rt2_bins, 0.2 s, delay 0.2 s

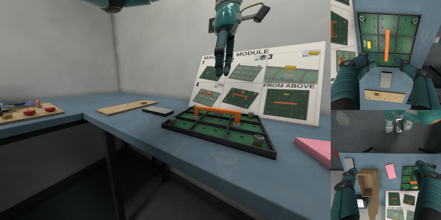R 290 -150 1085, 0 0 -100, 0 100 0, 126, tips 0 -75 146, 12 74 147, -12 74 147. L 543 97 965, 4 -1 -100, -100 2 -4, 39, tips 0 29 146, 12 -28 147, -12 -27 146. Base. Head 33 16. Camera 172 50 940, 81 52 -27, 54 -84 0

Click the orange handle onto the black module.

1 128 128 128 128 128 128 0 128 128 128 128 128 128 128 128 128 128 128 128 128 128 128 175 128 128 128 128 128 128 128 128 128 128 128 128 128 128
